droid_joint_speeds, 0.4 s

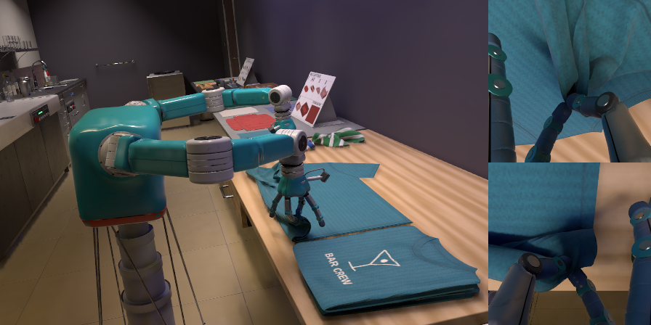R joints 75 75 -72 103 -86 82 0, 466 -347 858, 0 1 -100, -72 -70 0, 0, tips 0 -6 120, 76 0 122, 0 6 118, -75 0 122. L joints 91 35 -72 63 -90 90 -134, 592 150 905, 5 0 -100, -100 1 -5, 0, tips 0 6 121, 83 0 119, 0 -6 121, -75 0 122. Torso joints 357. Base. Camera 173 -1403 1357, 15 95 -29, 98 -19 -11

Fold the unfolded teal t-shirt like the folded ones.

[-0.03, -0.09, -0.03, -0.13, -0.05, -0.04, -0.05, 1.00, 0.000, 0.000, 0.000, 0.000, 0.000, 0.000, 0.000, 0.000, 0.000, 0.000, 0.000, 0.000, -0.07, -0.22, -0.06, -0.41, -0.11, -0.20, -0.21, 1.00, 0.000, 0.000, 0.000, 0.000, 0.000, 0.000, 0.000, 0.000, 0.000, 0.000, 0.000, 0.000, 0.000, 0.000, 0.000, 0.000]
